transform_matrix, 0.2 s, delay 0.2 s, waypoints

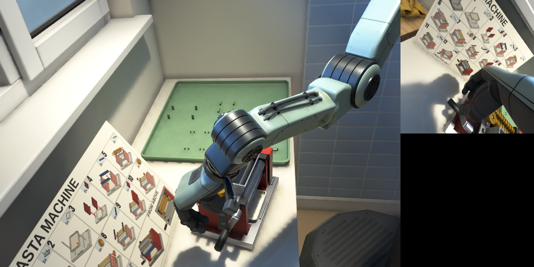R 75 664 117, -6 -25 -97, 76 61 -20, 24, tips 20 35 148, 31 79 150, 8 78 150, -13 50 74. Base. Camera -366 913 720, 70 -40 -59, -56 -82 -11
matrix: -0.643 0.763 -0.057 0.075 0.750 0.614 -0.247 0.664 -0.153 -0.202 -0.967 0.117; gripper: 0.024; thumb: 0.020 0.035 0.148; index: 0.031 0.079 0.150; middle: 0.008 0.078 0.150; ring: -0.013 0.050 0.074
base: 0.000 0.000 0.000

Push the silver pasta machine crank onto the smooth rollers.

matrix: -0.715 0.687 0.129 0.060 0.621 0.708 -0.336 0.650 -0.323 -0.160 -0.933 0.118; gripper: 0.025; thumb: 0.020 0.034 0.148; index: 0.031 0.078 0.150; ring: -0.013 0.048 0.079
